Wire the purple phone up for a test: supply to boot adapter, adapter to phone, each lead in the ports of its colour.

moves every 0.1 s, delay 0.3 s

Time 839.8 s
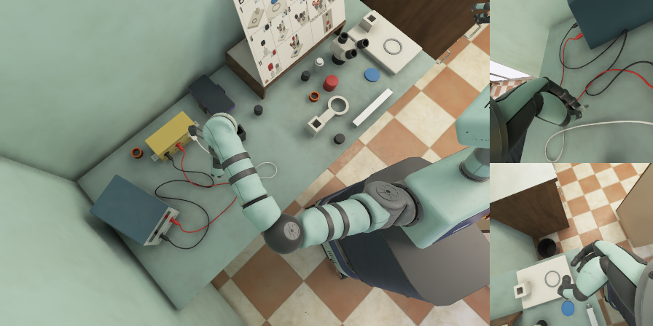C574 R672670413439560552571570502012t514522591i514556591m505537562e747651370 L485709308499593536505464593001t512469604i519456605m503454605e526665252

L531486539521510491500
L529486540520510491500
L528484540520509491500
L525481541521509492500
L520478540521509492500
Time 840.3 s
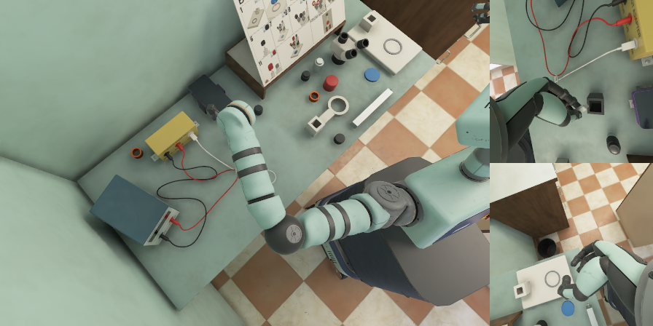C574 R672670413439560552571570502012t514522591i514556591m505537562e747651370 L502702331521572566512431572001t512469604i519456605m503454605e527664252

L503473531520509492500e495505518
L484472520520509492500t505475488e496503517
L468485505519509492500
L460504492518508493500
L466526488516507494500
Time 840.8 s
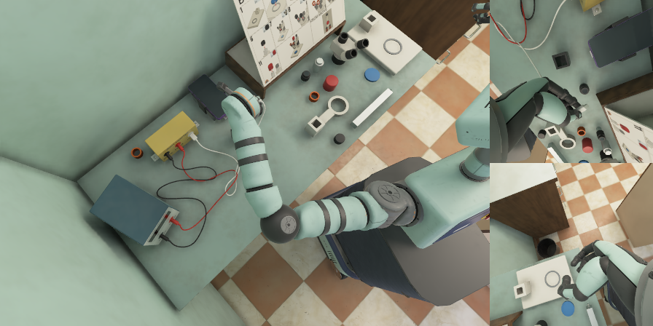C574 R672670413439560552571570502012t514522591i514556591m505537562e747651370 L512690352542540581511409540001t512469604i519456605m503454605e524666258

L477542491514505496500
L486550495508503498500t505477490i497516492
L493550497t504482493i498513494m501508497
L497548498
L499544498
